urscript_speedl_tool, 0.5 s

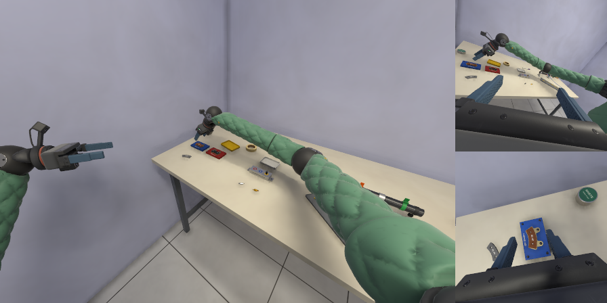R -167 471 892, -47 81 36, 61 0 79, 60. L -389 277 432, 91 7 40, 41 -25 -88, 110. Camera 1353, 0 55 84, 100 0 0

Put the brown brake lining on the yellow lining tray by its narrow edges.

speedl(in_tool([-0.011, -0.005, 0.050, 0.00, 0.00, 0.00]), a=5) # right
rq_move(154) # right
speedl(in_tool([0.000, 0.001, -0.001, 0.00, 0.00, 0.00]), a=5) # left
rq_move(0) # left
